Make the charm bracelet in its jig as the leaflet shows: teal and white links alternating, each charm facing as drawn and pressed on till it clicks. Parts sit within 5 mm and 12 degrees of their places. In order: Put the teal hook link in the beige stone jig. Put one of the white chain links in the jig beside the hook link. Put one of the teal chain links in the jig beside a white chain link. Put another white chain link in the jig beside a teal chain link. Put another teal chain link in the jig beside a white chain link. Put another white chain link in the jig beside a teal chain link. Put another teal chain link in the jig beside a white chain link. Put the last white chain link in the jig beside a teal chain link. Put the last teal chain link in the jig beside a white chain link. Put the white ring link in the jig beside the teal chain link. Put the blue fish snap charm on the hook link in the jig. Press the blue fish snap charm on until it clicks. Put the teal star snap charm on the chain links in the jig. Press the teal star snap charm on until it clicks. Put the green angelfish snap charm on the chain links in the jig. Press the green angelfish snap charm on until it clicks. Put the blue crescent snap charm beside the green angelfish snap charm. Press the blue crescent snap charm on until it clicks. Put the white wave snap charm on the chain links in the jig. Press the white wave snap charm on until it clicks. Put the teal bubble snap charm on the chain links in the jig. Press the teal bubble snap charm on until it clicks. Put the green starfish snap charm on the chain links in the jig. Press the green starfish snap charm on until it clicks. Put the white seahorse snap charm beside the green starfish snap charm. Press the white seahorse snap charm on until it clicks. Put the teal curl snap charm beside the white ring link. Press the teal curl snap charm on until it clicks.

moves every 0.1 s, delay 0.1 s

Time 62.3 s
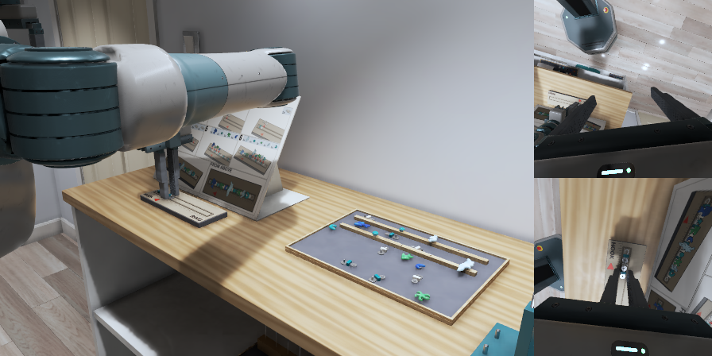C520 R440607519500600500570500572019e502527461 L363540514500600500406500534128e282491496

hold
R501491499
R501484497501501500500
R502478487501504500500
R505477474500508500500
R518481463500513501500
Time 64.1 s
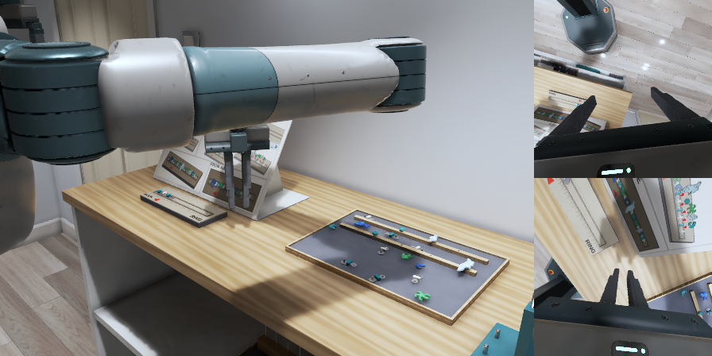C520 R488598478500600501599500514019e546521416 L363540514500600500406500534128e282491496

R558501467499519500500
R559501468499519500500
R559501469500519499500
R559502470500519499500
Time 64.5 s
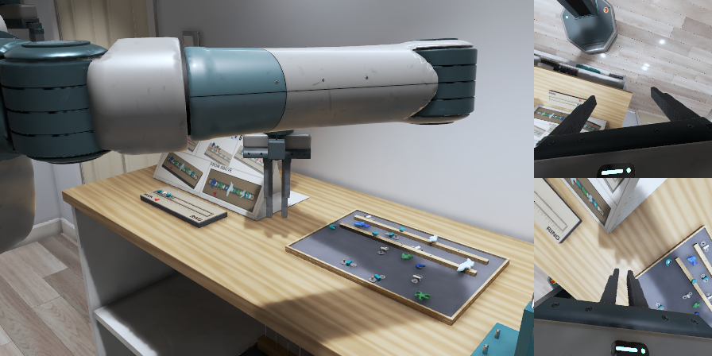C520 R508598467499600500600501491019e553520395 L363540514500600500406500534128e282491496

R559502470500519499500
R560502472500519500500e506498455
R560503474500519500500
R561504477500519499500
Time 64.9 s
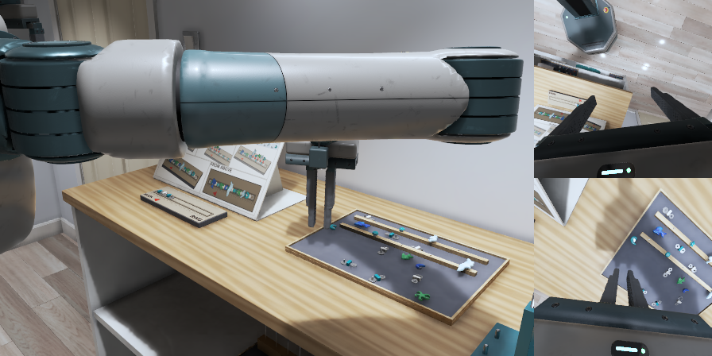C520 R529600457500600500595500468019e556521377 L363539514500600500406500534128e282491496

R559506481500519499500
R551508489500519499500
R541510496500519499500
R526510502500515499500
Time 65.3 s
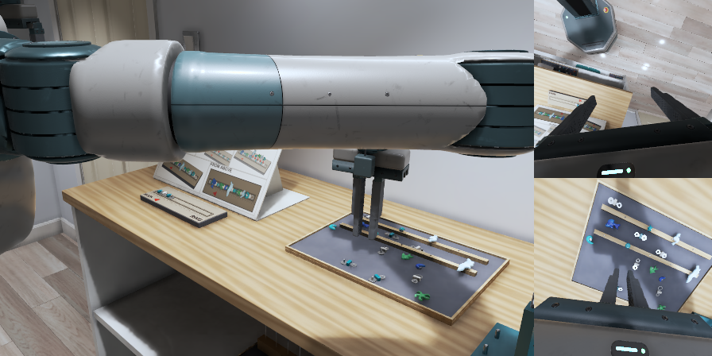C520 R549602450499600500585501447019e557521366 L363539514500600500406500534128e282491496

R514508504500511499500
R505504503500506499500
hold
hold
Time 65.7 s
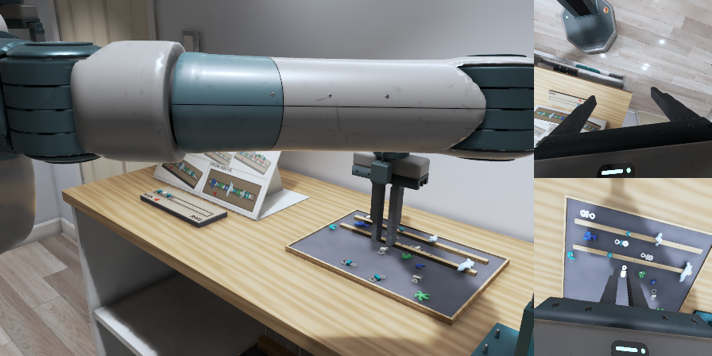C520 R557605451500600500576500435019e557522367 L363540514500600500406500534128e282491496

hold
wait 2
R498499500
hold
hold
